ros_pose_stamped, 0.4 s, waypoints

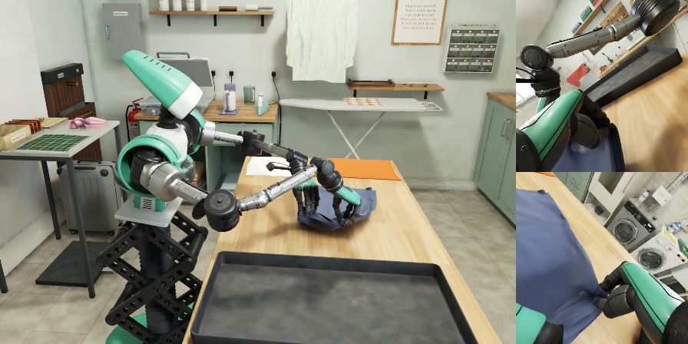R 673 -160 225, -6 3 -100, 96 27 -5, 2, tips 16 33 124, 21 50 126, 4 50 125, -12 47 121, -28 50 110. L 537 -146 233, 10 -46 -88, -17 87 -47, 2, tips 12 -30 124, 21 -48 125, 2 -48 126, -12 -48 121, -28 -49 109. Base. Camera 506 -1431 879, -8 93 -37, 100 9 0
right_pose: {position: {x: 0.6730, y: -0.1602, z: 0.2250}, orientation: {x: -0.604, y: -0.796, z: 0.006, w: 0.034}}
right_gripper: {position: 0.0016}
right_thumb: {thumb_x: 0.0157, thumb_y: 0.0334, thumb_z: 0.1243}
right_index: {index_x: 0.0206, index_y: 0.0504, index_z: 0.1255}
right_middle: {middle_x: 0.0041, middle_y: 0.0497, middle_z: 0.1253}
right_ring: {ring_x: -0.0123, ring_y: 0.0472, ring_z: 0.1212}
right_little: {little_x: -0.0280, little_y: 0.0495, little_z: 0.1096}
left_pose: {position: {x: 0.5374, y: -0.1457, z: 0.2334}, orientation: {x: -0.095, y: 0.966, z: -0.240, w: 0.028}}
left_gripper: {position: 0.0025}
left_thumb: {thumb_x: 0.0123, thumb_y: -0.0302, thumb_z: 0.1238}
left_index: {index_x: 0.0209, index_y: -0.0475, index_z: 0.1247}
left_middle: {middle_x: 0.0021, middle_y: -0.0478, middle_z: 0.1258}
left_ring: {ring_x: -0.0122, ring_y: -0.0475, ring_z: 0.1214}
left_little: {little_x: -0.0281, little_y: -0.0492, little_z: 0.1093}
base: {forward: 0.0000, left: 0.0000, turn_left: 0.000}

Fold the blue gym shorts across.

right_pose: {position: {x: 0.6735, y: -0.1339, z: 0.2422}, orientation: {x: -0.597, y: -0.801, z: 0.006, w: 0.035}}
right_gripper: {position: 0.0000}
right_thumb: {thumb_x: 0.0192, thumb_y: 0.0655, thumb_z: 0.1098}
right_index: {index_x: 0.0191, index_y: 0.0304, index_z: 0.1156}
right_middle: {middle_x: 0.0050, middle_y: 0.0396, middle_z: 0.1199}
right_ring: {ring_x: -0.0122, ring_y: 0.0476, ring_z: 0.1212}
right_little: {little_x: -0.0279, little_y: 0.0495, little_z: 0.1096}
left_pose: {position: {x: 0.5375, y: -0.1185, z: 0.2473}, orientation: {x: -0.095, y: 0.962, z: -0.254, w: 0.028}}
left_gripper: {position: 0.0000}
left_thumb: {thumb_x: 0.0187, thumb_y: -0.0628, thumb_z: 0.1098}
left_index: {index_x: 0.0188, index_y: -0.0299, index_z: 0.1158}
left_middle: {middle_x: 0.0049, middle_y: -0.0384, middle_z: 0.1206}
left_ring: {ring_x: -0.0120, ring_y: -0.0469, ring_z: 0.1211}
left_little: {little_x: -0.0279, little_y: -0.0491, little_z: 0.1092}
